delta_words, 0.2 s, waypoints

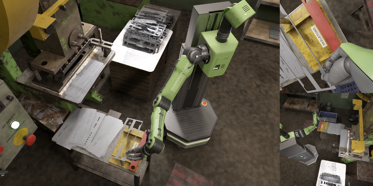R -51 1221 496, -93 36 1, 36 93 8, 0, tips 15 41 123, 22 52 125, 4 51 125, -12 44 120. Base. Camera 1978, 1 79 61, 100 -1 0

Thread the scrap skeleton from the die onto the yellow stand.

R right 1 tipaway 0t496523489i497480489m500497499r501498499 B500500500
